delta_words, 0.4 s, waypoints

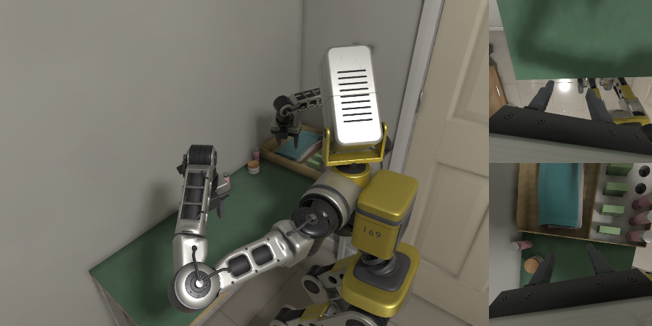R 133 739 1223, 11 95 29, 93 0 -38, 60. L -136 643 691, -5 100 7, 83 0 55, 61. Base. Camera 886, -3 56 83, 100 6 0

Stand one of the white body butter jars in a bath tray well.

R left 43 down 3 near 15 tipaway 1 ccw 20 L right 0
